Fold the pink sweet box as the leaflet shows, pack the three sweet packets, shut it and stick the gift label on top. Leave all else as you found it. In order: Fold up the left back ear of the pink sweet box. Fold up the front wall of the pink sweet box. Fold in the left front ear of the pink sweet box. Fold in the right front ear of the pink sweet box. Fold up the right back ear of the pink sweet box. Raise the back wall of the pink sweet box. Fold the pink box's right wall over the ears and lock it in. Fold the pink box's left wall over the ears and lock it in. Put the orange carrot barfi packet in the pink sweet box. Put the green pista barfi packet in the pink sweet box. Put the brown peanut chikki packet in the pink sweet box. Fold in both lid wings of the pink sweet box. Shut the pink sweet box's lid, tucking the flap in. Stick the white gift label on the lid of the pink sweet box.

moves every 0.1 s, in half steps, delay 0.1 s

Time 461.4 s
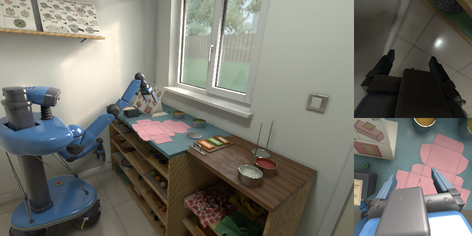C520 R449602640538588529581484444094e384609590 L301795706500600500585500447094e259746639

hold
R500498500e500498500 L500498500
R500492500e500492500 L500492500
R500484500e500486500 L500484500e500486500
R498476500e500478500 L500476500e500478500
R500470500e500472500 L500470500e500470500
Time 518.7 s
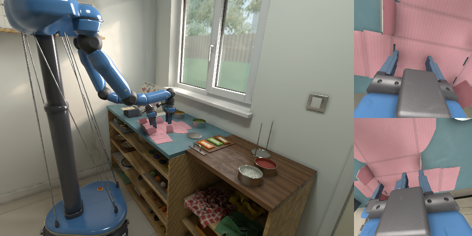C520 R489629589498600505545505411027e428570535 L457646610519598510545500411074e367580599

R534498477491500498500
R516500489496500499500
R506502499
hold
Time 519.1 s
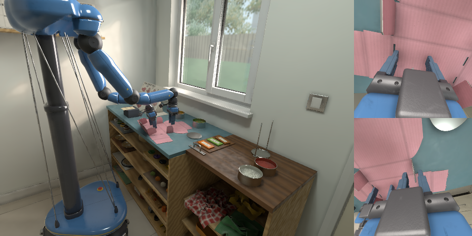C520 R494628585500600500545500411028e432568536 L457646610519598510545500411074e367580599

hold
R505524503
R505544505500498500500
R505556503
R504558501500500500496
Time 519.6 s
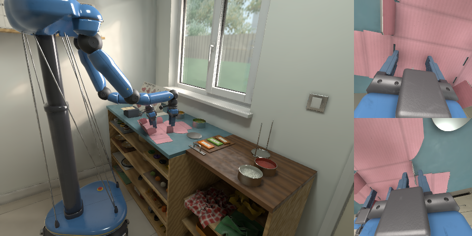C520 R494633585500600500545500411028e432568536 L457646610519598510545500411074e367580599

R502552502
R502542502
R502524502500500500496
hold
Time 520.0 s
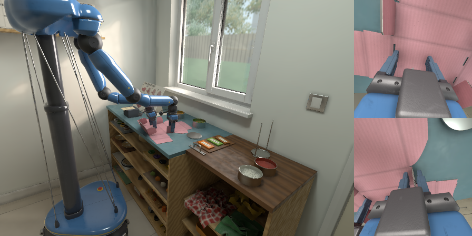C520 R494644585500600500545500411024e434566537 L457646610519598510545500411074e367580599

R502502502
R502504502500500500496
hold
R502502500500500500496
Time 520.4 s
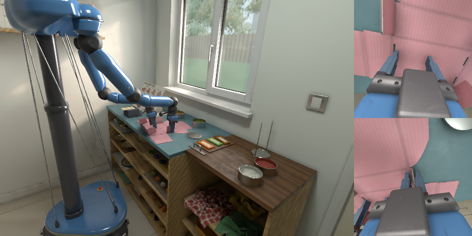C520 R494645585500600500545500411015e434566538 L457646610519598510545500411074e367580599

hold
R504502501500500502497
hold
R505502503500500500497
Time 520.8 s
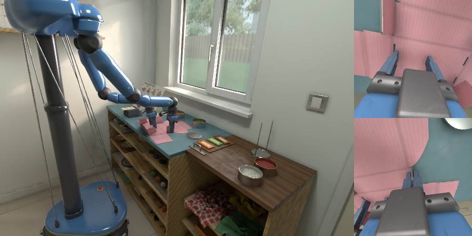C520 R494645585500600500545500411007e434566537 L457646610519598510545500411074e367580599

hold
R502502502
R493494497501500496500
R482484491503500493500
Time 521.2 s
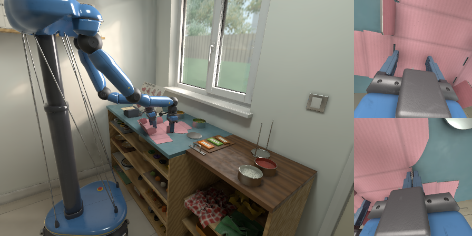C520 R494645585501600500545500411006e432568536 L457646610519598509545500411074e367580599

R469480486505500493500
R460480482505498493500
R453486481503498495500
R452494483503498495500
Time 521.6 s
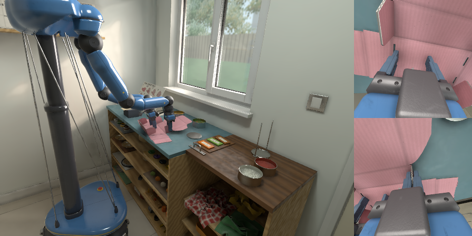C520 R490641582509600504545500410007e423575530 L456646609518598508543499410074e367580599

R450504484503496495500
R450514484503496495500
R450528484504494497506
R452540485502494498500
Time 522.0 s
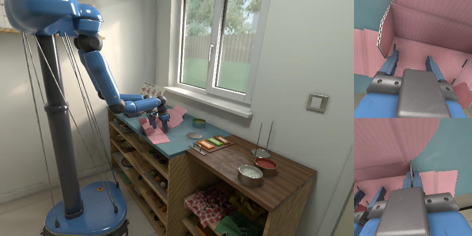C520 R482640578518598509543500410007e411581521 L456646609518598509544500410074e367580599

R459548488500494498500
R470552492498494500500
R481546496
hold
